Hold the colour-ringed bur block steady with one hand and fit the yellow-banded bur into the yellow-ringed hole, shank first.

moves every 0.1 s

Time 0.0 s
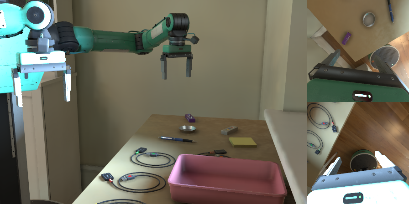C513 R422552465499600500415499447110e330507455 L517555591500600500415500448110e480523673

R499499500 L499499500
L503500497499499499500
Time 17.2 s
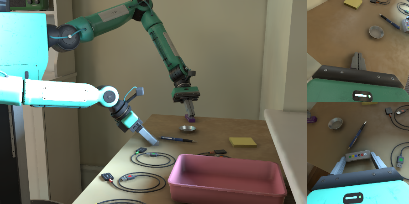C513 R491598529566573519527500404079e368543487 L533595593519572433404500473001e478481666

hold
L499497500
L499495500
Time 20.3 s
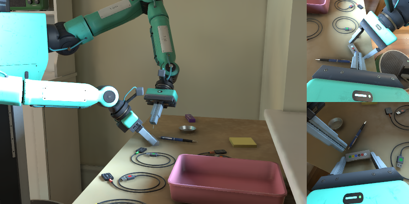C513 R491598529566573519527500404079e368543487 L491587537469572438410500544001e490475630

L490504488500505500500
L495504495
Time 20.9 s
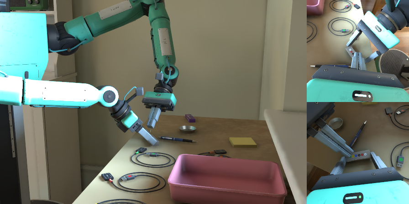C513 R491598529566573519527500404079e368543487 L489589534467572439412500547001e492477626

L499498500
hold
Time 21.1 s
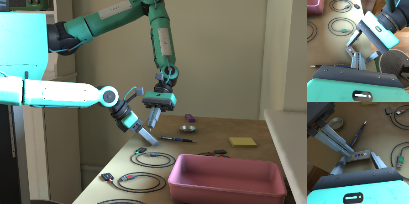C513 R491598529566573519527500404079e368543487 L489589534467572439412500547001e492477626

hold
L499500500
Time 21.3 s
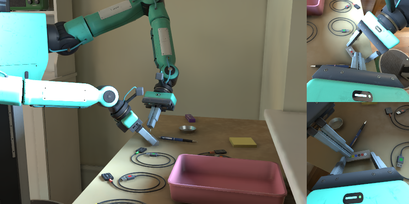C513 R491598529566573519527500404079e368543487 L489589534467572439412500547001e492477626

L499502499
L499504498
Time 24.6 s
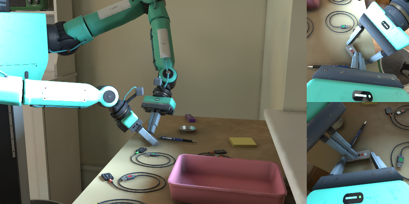C513 R491598529566573519527500404079e368543487 L489593533470577444412500547001e492476618

L499502501
L499504501
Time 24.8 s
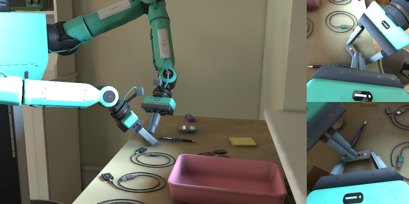C513 R491598529566573519527500404079e368543487 L489594533470577444412500547001e492476618

L499505500
R499499500 L498503500
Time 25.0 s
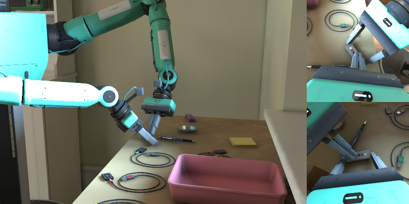C513 R491598529566573519527500404079e368543487 L489595533470577444412500547001e493477618

L498501500
hold
hold
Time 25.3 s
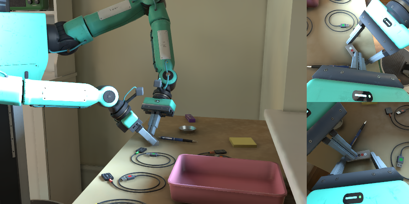C513 R491598529566573519527500404079e368543487 L489595533470577444412500547001e493477618

L499501500500500500512
hold
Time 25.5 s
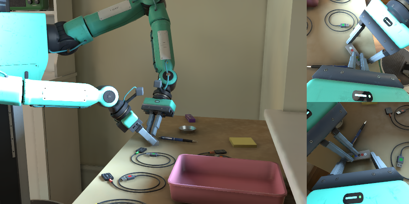C513 R491598529566573519527500404079e368543487 L489596533470577444412500547013e493477618

L498499500
hold
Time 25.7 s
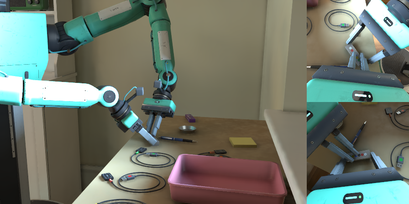C513 R491598529566573519527500404079e368543487 L489596533470577444412500547013e493478618

R498499500500500500524 L499497501500500500511
L499495501
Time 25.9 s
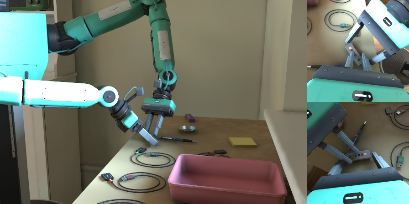C513 R491598529566573519527500404100e368543487 L489595533470577444412500547024e493477618

R494498500 L499495500500502500509
R487495498e492503492 L498497499500505500500
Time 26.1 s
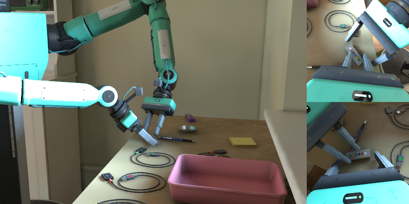C513 R490598529566573519527500404103e368543486 L489594533469577444412500548033e492477618

R478492494 L498498498500508500516
R470488492 L498498497499512501500
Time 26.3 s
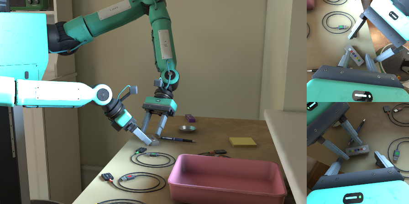C513 R485596527566573518527500404103e364544482 L489594532464577447417499555049e493477616

R464483491 L499498497499516501520
R460480491 L499498498499518501500
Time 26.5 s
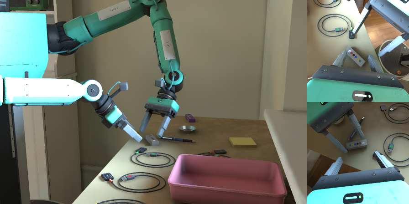C513 R477593525566573518527500404103e359542476 L489594532457576451425499566069e493478613

R459479491 L499497498499518501521
R462480491 L498497497499518501500
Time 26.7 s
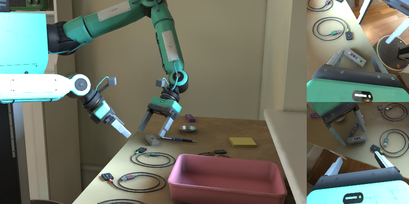C513 R468588523566573518527500404103e352539470 L489594531450575457434499575090e493479610

R469483493 L499497498499519501515
R476487495 L499497498499519502500
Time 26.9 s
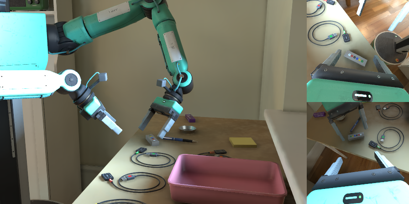C513 R462585521566573518527500404103e346537465 L489593531443574464446499584104e494480606

R485492497 L499498498499518502500
R491496499 L500498498499516501500
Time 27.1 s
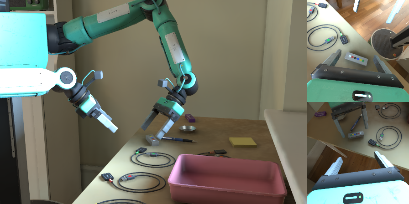C513 R459584520566573518527500404103e343536463 L489593530438573472458499591104e494482602

R495498500 L500498499499513500500
R497498500 L499498499499510500500
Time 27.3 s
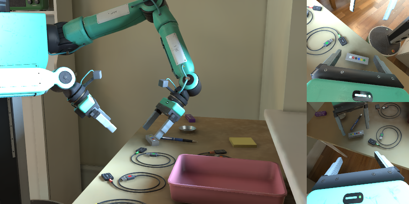C513 R459583520566573519527500404103e342536463 L490593530435572477466500594104e494484598

L499498500499507501500
L499498500
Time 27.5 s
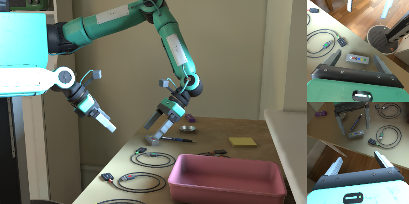C513 R459583520566573519527500404103e342536463 L490593530433572480471500596104e494484597

L499499500500501500500
hold
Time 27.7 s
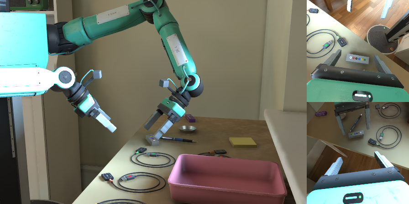C513 R459583520566573519527500404103e342536463 L490593530433572480471500596104e494485596

hold
hold
L499500502
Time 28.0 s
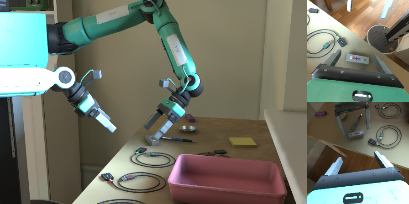C513 R459583520566573519527500404103e342536463 L490593530433572480471500596104e494485596

L500503503
L500507503
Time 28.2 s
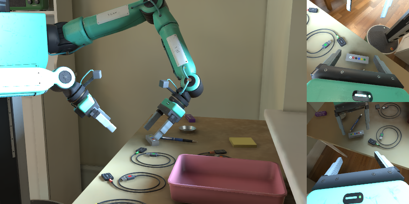C513 R459583520566573519527500404103e342536463 L490594530433572480471500596104e494485596

L499509501500499499500
L499508500
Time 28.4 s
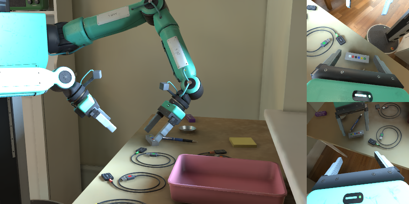C513 R459583520566573519527500404103e342536463 L490596530434572480471500596104e494486596

L499506501
L499503501
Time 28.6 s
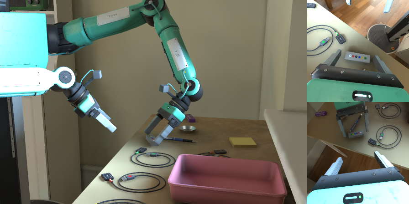C513 R459583520566573519527500404103e342536463 L490598530434572480470500595104e495488596

hold
L499499500
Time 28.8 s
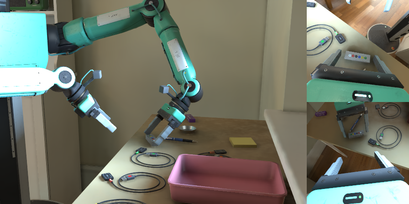C513 R459583520566573519527500404103e342536463 L490598530434572479470500595104e495488596

L498499500500500500460
L498499500500500500460
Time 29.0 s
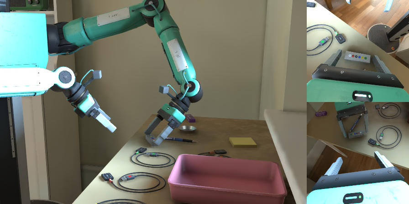C513 R459583520566573519527500404103e342536463 L490598530434572480470500595090e495488595

L499499501500500500460
L499499501500500500460
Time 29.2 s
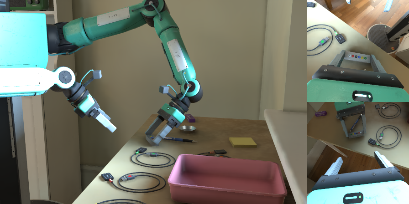C513 R459583520566573519527500404103e342536463 L490598530434572480470500595080e495488595

L499499500500500500490
L499499500500500500490
L499499500500500500490
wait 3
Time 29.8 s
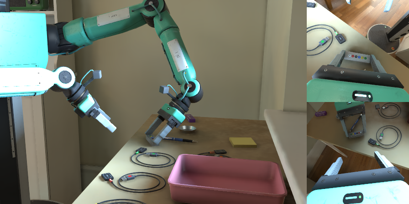C513 R459583520566573519527500404103e342536463 L490598530434572479470500595080e495488595

hold
L501492502
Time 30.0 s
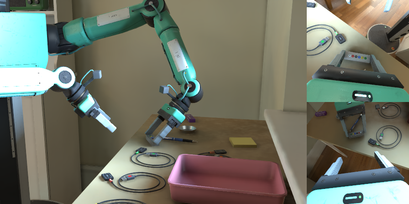C513 R459583520566573519527500404103e342536463 L490598530434572479470500595080e495488595

L504485503500499499500
L508483503500494500500
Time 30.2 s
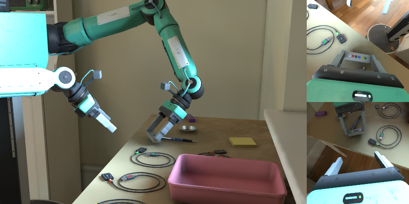C513 R459583520566573519527500404103e342536463 L492594531435572478469500595080e494486597

L512484504500489500500
L517487505500485500500
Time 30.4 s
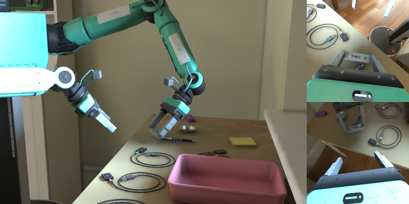C513 R459583520566573519527500404103e342536463 L495591532437572472459500591080e494484601

L520489505500483500500
L521491506500482500500
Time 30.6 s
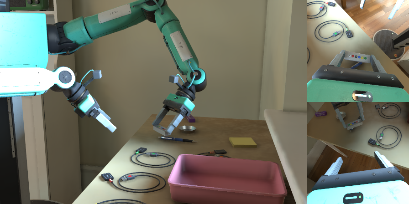C513 R459583520566573519527500404103e342536463 L500590533441572464447500585080e495483606

L521491506499482500500e500496518
L521493506499482500500e500497517
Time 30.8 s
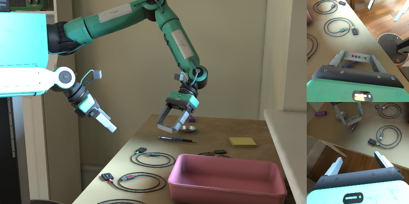C513 R459583520566573519527500404103e342536463 L505588534447572456436500577080e494482611

L522494506500481500500
L522495507500481500500
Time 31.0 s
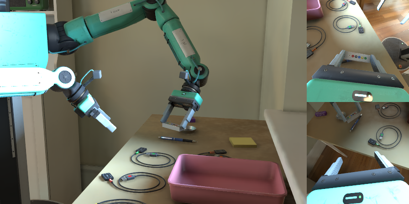C513 R459583520566573519527500404103e342536463 L510587536454572448426500567080e494481615

L522495507500481500500
L522495507500482500500
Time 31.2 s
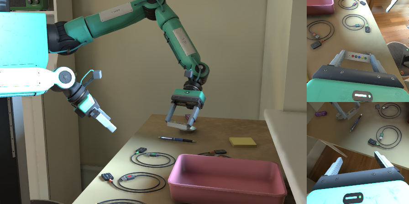C513 R459583520566573519527500404103e342536463 L515587537461572442417500556080e494481619

L522496507500482499500
L523497507500481499500
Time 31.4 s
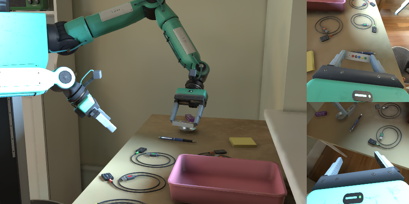C513 R459583520566573519527500404103e342536463 L520586539470572438410500543080e494480623

L523497507500481500500
L523498508499482500500
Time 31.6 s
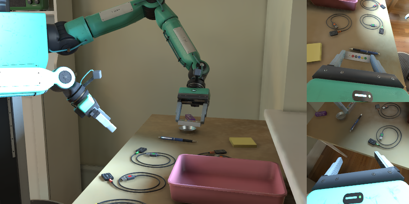C513 R459583520566573519527500404103e342536463 L525586540479572434405500530080e493480626

L523498508499482500500
L523498508500481500500
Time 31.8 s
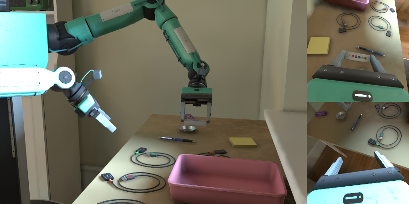C513 R459583520566573519527500404103e342536463 L531586542488572431401500516080e493481629

L523499508500481500500
L523499509500482499500
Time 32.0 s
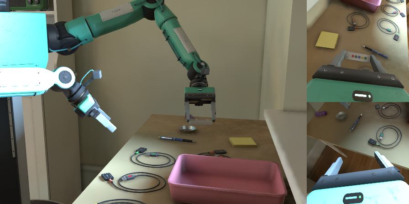C513 R459583520566573519527500404103e342536463 L536587544498572431400500502080e493480631

L523500509500482499500
L523501509500481500500
